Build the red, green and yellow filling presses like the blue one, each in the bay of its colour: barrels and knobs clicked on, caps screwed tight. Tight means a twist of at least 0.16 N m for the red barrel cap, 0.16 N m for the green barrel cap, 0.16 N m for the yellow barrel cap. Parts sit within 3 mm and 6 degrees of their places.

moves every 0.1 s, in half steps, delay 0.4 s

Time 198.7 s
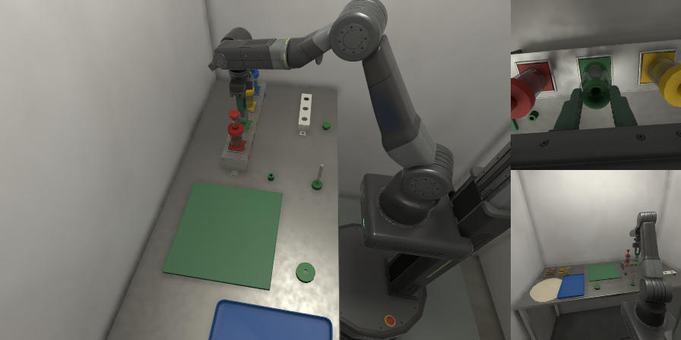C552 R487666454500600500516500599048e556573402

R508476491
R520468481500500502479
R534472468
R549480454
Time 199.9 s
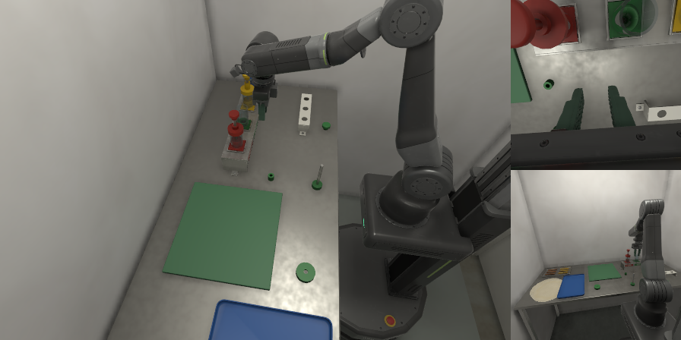C552 R511662432500600500516500599030e578557387

R596516412500498500500
R591516417
R581514426
R564512441
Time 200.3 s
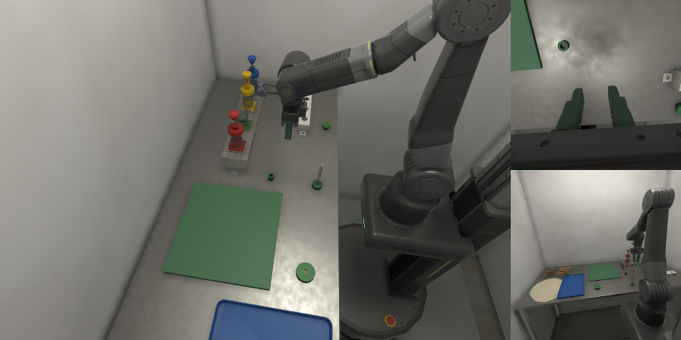C552 R534666410500600501516499599030e596551377

R544508459
R524504478
R510502492
hold
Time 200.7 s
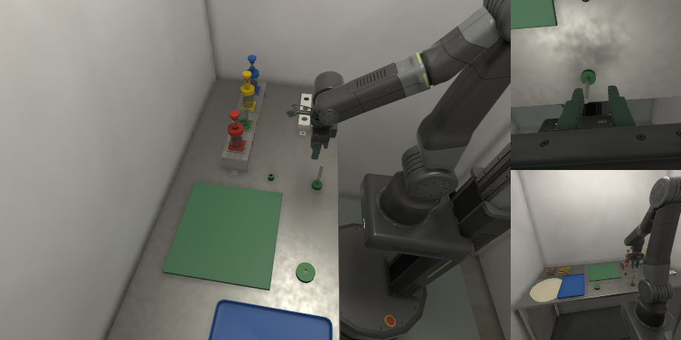C552 R549669397500600501515499599030e613548372

R498500500
hold
hold
hold
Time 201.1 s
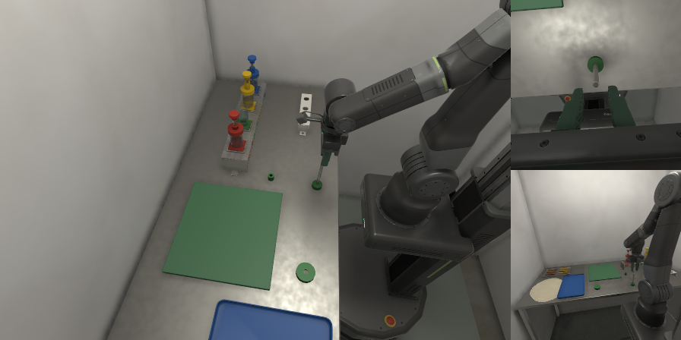C552 R552670394500600501515499599030e617548371

hold
R498500502
hold
R500500500
hold
R500502500
